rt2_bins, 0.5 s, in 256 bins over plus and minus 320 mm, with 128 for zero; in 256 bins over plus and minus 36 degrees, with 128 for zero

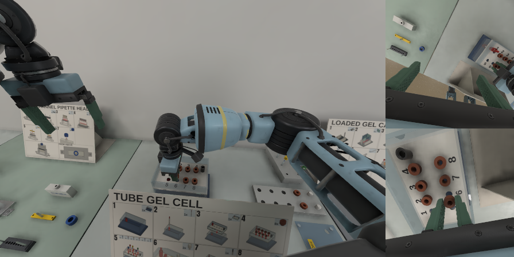R 439 2 986, 0 -1 -100, -96 28 -1, 21. L 470 240 1213, 0 0 -100, 0 -100 0, 110. Base. Camera 156 -14 1405, 79 -13 -60, -17 -99 0

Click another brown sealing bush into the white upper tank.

0 128 128 125 128 128 128 254 128 128 128 128 128 128 0 128 128 128
